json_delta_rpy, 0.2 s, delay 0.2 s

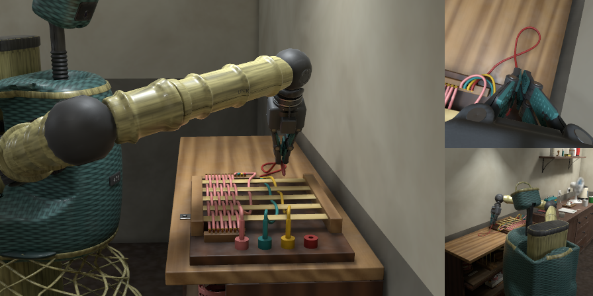R 684 -70 81, -15 40 -91, 94 34 0, 4. Base. Camera 925 -1334 432, -28 92 -26, 96 29 0

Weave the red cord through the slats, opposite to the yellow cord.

{"arm": {"position": {"x": 0.1, "y": 0.4, "z": -0.1}, "grip": 0.00}}
